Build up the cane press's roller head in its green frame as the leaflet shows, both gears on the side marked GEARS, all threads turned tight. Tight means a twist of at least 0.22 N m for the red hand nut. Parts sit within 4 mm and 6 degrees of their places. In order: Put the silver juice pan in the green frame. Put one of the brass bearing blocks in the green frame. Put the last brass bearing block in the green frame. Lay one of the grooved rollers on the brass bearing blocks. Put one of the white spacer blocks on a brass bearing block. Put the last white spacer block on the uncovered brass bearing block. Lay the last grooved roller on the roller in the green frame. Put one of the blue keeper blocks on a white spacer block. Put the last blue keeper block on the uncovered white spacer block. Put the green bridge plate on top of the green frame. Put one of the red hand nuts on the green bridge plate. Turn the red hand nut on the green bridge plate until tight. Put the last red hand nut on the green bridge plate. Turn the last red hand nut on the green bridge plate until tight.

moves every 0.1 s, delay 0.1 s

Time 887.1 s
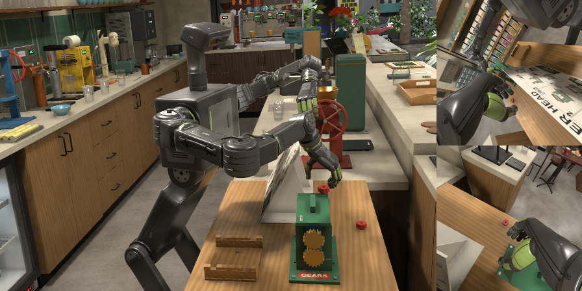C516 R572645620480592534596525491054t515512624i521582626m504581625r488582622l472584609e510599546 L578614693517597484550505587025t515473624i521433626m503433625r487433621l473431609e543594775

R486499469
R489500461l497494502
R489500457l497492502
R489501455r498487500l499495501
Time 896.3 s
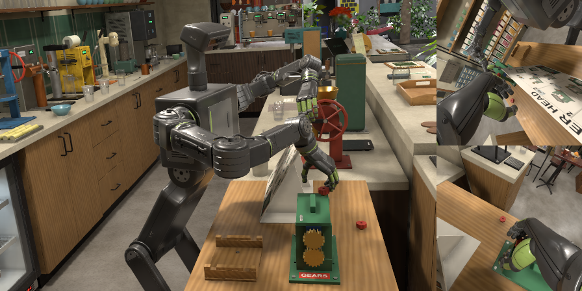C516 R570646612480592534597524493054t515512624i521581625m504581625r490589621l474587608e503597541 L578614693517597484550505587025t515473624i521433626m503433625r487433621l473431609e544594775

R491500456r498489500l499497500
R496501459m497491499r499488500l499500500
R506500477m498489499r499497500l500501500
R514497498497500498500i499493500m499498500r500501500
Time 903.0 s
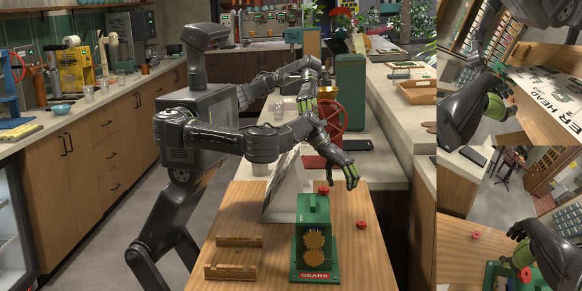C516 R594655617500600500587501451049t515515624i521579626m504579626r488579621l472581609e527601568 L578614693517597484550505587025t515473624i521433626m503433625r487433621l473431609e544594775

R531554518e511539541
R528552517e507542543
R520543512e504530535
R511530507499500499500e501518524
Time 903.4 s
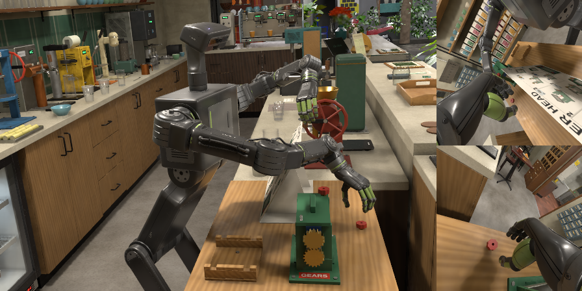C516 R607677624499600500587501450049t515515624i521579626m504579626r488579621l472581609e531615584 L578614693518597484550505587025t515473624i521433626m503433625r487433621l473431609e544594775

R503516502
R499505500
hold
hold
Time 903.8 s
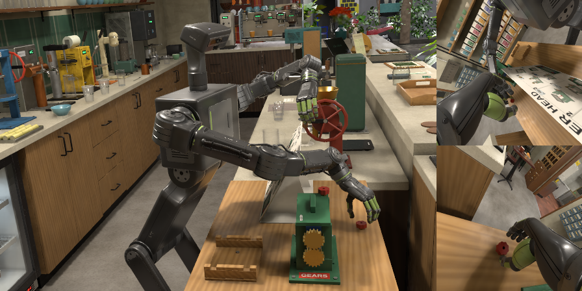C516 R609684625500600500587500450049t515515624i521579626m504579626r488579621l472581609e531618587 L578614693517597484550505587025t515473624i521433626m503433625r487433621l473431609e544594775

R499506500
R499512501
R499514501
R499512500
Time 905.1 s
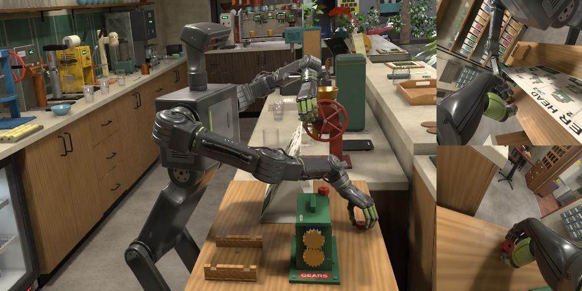C516 R609690626500600500587500450032t515523624i521570625m504570625r488568622l472571609e531621589 L578614693517597484550505587025t515473624i521433626m503433625r487433621l473431609e544594775

Rt504536486i499480494m500488496r500497500l500496500
R498492499t503529489i499482495m500489497
R498481499500501500500t501521493i500484496r500497500l500498500
R494467493500505500500r500498500
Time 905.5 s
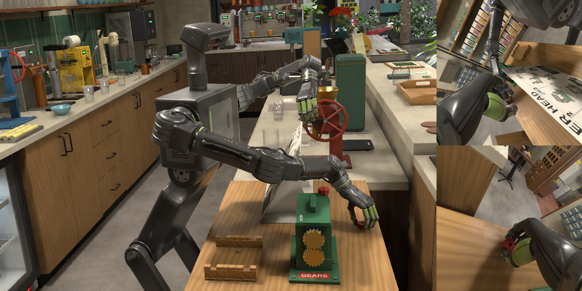C516 R609689626500600500587500450027t516529623i521570625m504572625r488566622l472568610e531621589 L578614693517597484550505587025t515473624i521433626m503433625r487433621l473431609e544594775

R485455485501511500500
R478447477501516500500t501522492i499485496m501490497
R474445473500519500500t502524491e497479475
R473445471500521500500t502526490i499484495m501489496e497476478
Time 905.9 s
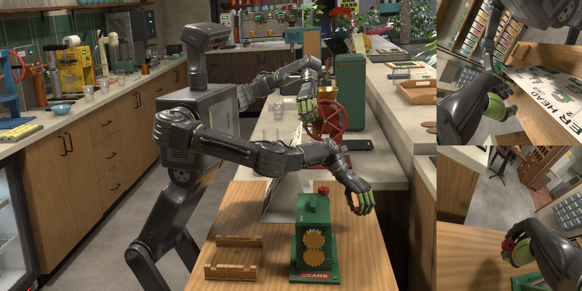C516 R604672620500600500579500438027t515528624i522569625m504571625r488564622l472567610e531612580 L578614693517597484550505587025t515473624i521433626m503433625r487433621l473431609e544594775

R472445470500522500500t502527490i499483495e497465478
R471446470500522501500e497452480
R470449468500523501500e494443482 Le500501500
R467459464500526501500e489442483
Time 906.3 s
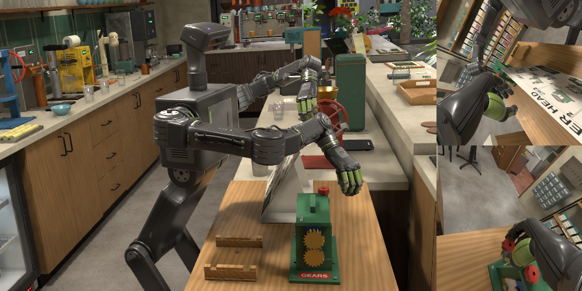C516 R592649608501600500556500417027t515528624i521569625m504571625r488564622l472567610e528598569 L578614693517597484550505587025t515473624i521433626m503433625r487433621l473431609e544594775

R462474459500529500500t502525491i499484496m500489497e484450482
R459488456500531500500e481457483
R459495455500532501500e479460485
R460498455501533501500t502523492i499485496m500490497e478462488
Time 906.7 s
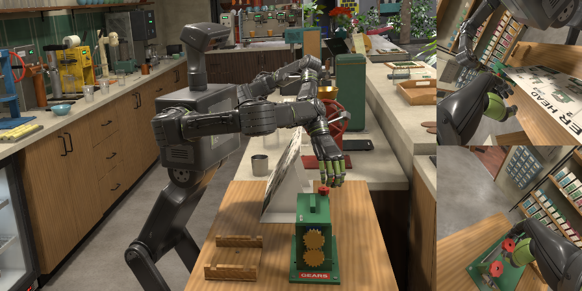C516 R577637592501600500518499402027t515528624i521569625m504571626r488564622l472567610e521576561 L578614693517597484550505587025t515473624i521433626m503433625r487433621l473431609e544594775

R460499456501533501500t502522493e476465489
R459502456500532500500t502521493i500486496e476479485
R460505457500531500500t501520493m501491497e476495478
R467509464500525501500t501520494
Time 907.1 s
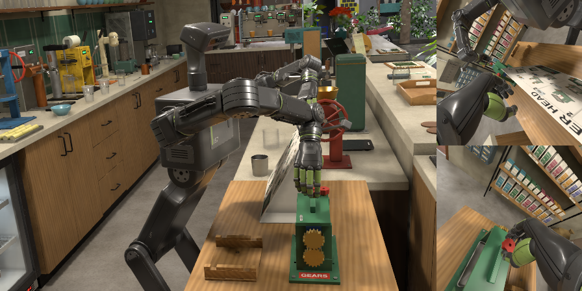C516 R560638573501600500471500404027t515528624i521569625m504571626r488564622l472567610e510563554 L578614693517597484550505587025t515473624i521433626m503433625r487433621l473431609e544594775

R479511477500516501500
R489510489500509500500t501519494i499488497
R496504496t501516496i499490498m500493498
hold
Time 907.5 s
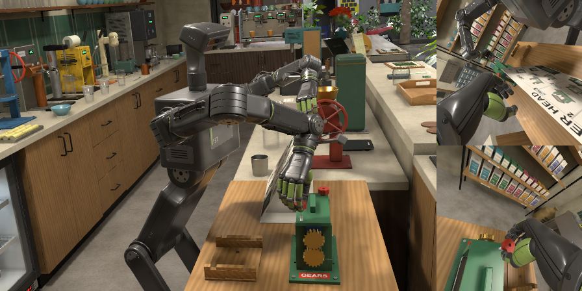C516 R550642563500600500446500416027t515527624i522569625m504571625r488564622l472567610e504565548 L578614693518597484550505587025t515473624i521433626m503433625r487433621l473431609e544594775

R499499500t501518495i499489497m500492498
hold
R499501499500500501500
R500503500499500502500t501517495i500491497
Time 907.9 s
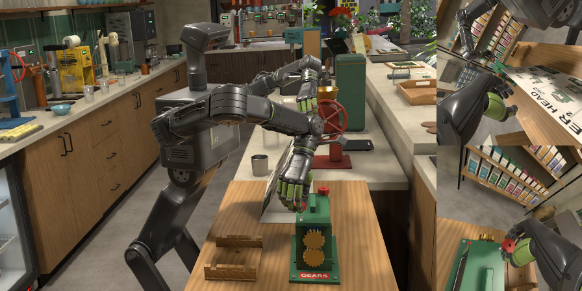C516 R550642563500600500446500416028t515527624i521569625m504570626r488564622l472567610e504565548 L578614693517597484550505587025t515473624i521433626m503433625r487433621l473431609e543594775

R501504501499500502500
R500504502499500502500
R499504500499500501500t501519494i499489497
R499505499t502520494m501492497
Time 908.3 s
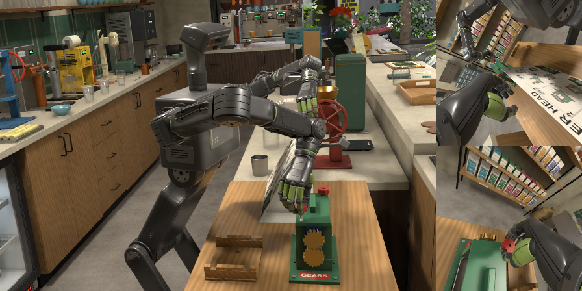C516 R550644563497600499446497416028t515527624i521569625m504570626r488564622l472567610e507567549 L578614693517597484550505587025t515473624i521433626m503433625r487433621l473431609e544594775

R499505499i499488497
R498505500t502521493
R498505500
R499504500m500491497
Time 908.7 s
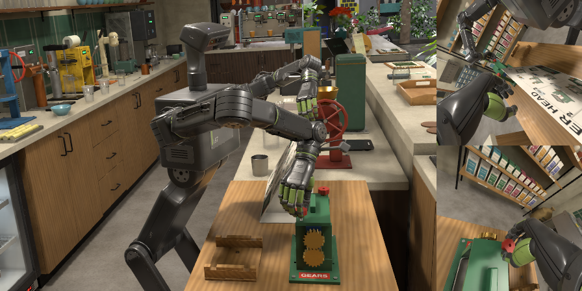C516 R550646563497600498446497416027t515527624i521569625m504570625r488564622l472567610e508568549 L578614693517597484550505587025t515473624i521433626m503433625r487433621l473431609e544594775

Rt501521493i500487497
R498500500t501523492i500485496
R498499500t501526490i499483495m500489496
hold
Rt501526491
hold
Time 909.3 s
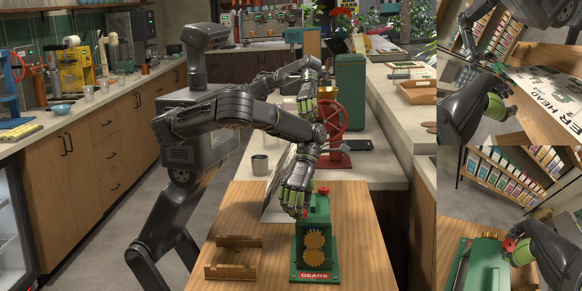C516 R551648563497600498446497416027t516528624i521569625m504571625r488564622l472567610e508568549 L578614693517597484550505587025t515473624i521433626m503433625r487433621l473431609e543594775

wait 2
Rt500513496i500492498m501494498
Rt499500500i500499500m500499500
Rt500498500i500502500m500502500r500502500l500502500
Rt500496500i500504500m500504500r500505500l500505500
Rt500488500i500510500m500510500r500515500l500513500
Rt499485500i500513500m500511500r500515500l500515500
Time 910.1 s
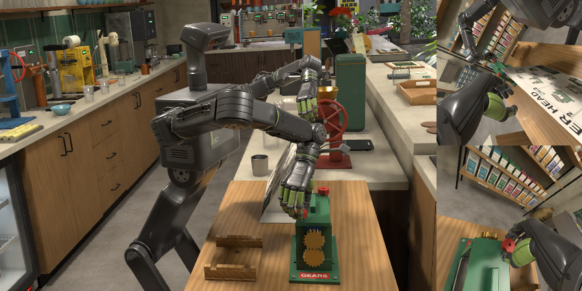C516 R550648563497600498446497416032t516525624i521572625m504573625r488566622l472569610e508568549 L578614693517597484550505587025t515473624i521433626m503433625r487433621l473431609e543594775

Rt499490500i500507500m500506500r500511500
Ri500501500m500501500
hold
Ri500499500
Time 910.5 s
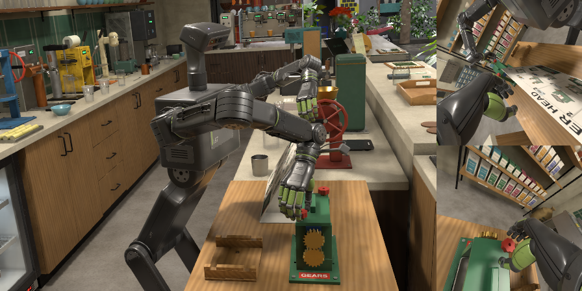C516 R550648563497600498446497416054t515512624i521581625m504582626r488582622l472584610e508568549 L578614693517597484550505587025t515473624i521433626m503433625r487433621l473431609e544594775

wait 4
R502498496501499496500
R509496491502499488500
R513496487503498482500
R513496485503498481500
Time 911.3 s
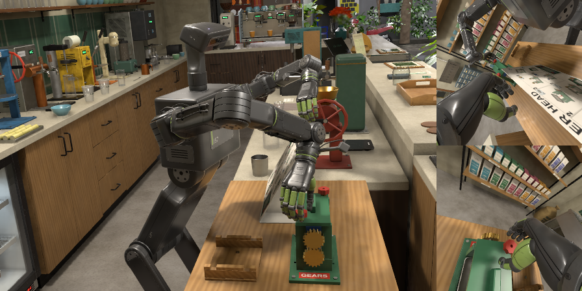C516 R553647561505600499446502416054t515512624i521581625m504582626r488582622l472584610e505568547 L578614693517597484550505587025t515473624i521433626m503433625r487433621l473431609e544594775

R514495485503498481500
R515495486504498480500
R515497495503498484500
R514498511
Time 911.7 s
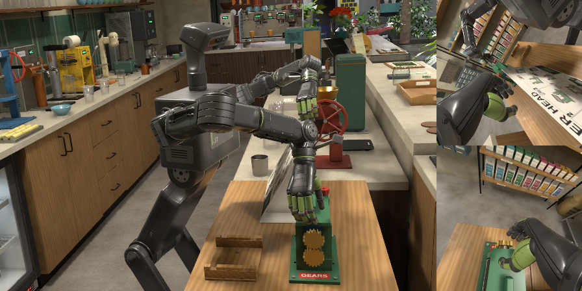C516 R561645555533594504452521415054t515512624i521581625m504582626r488582622l472584610e496568541 L578614693517597484550505587025t515473624i521433626m503433625r487433621l473431609e544594775

R504499522
R488499525
R474499523
R467499524l497495501
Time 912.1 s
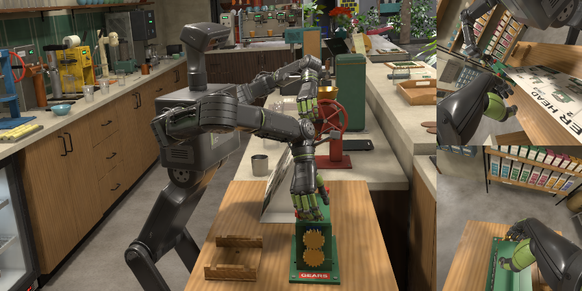C516 R563645562539592505455524414054t515512624i521581625m504582626r488582622l475589608e498568542 L578614693517597484550505587025t515473624i521433626m503433625r487433621l473431609e544594775

R464500525l497493502e495494499
R463501526r498487500l499496500e496495500
R468501516m498487499r499492500l500499500e491497496
R476501496i497488501r500499500
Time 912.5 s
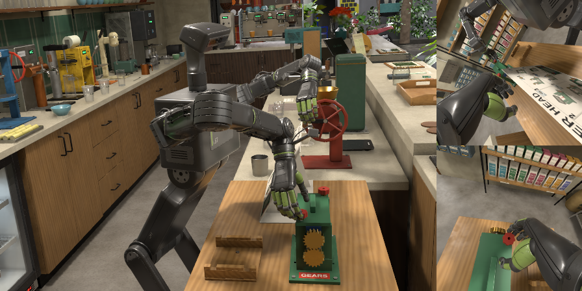C516 R547645570539592505455524414060t515512624i523591625m504584626r488581622l472583609e493566540 L578613692518597485550505587025t515473624i521433626m503433625r487433621l473431609e543594775

R496500477i499492500m500499500r500501500
R522500468i500499500
R539500468
R545499471
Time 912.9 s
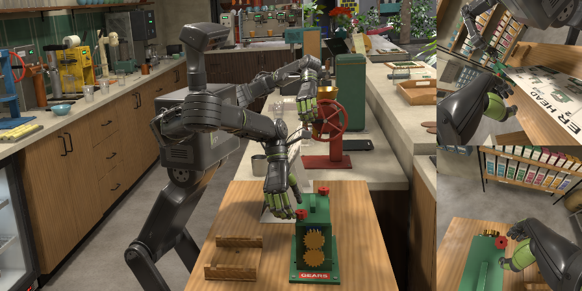C516 R548645564539592505455524414053t515512624i521579625m504581625r488581622l473584609e489567538 L578614694517597484550505587025t515473624i521433626m503433625r487433621l473431609e544594775

R539499485
R526499507
R507499522
R487499525e506494506
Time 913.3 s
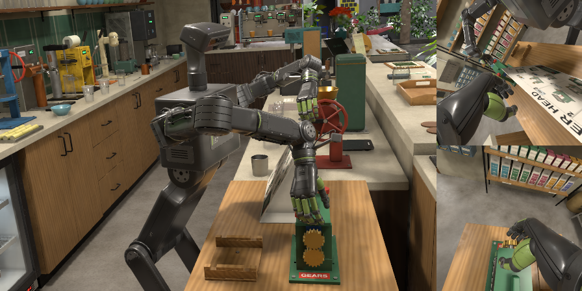C516 R564645557538592506454524414054t515512624i521581625m504581626r488581622l473584609e496569541 L578614693517597485550505587025t515473624i521433626m503433625r487433621l473431609e544594775

R473499523e498494501
R467499523e495494499
R465500525r498493500l496493502
R463501526r498487500l498497501
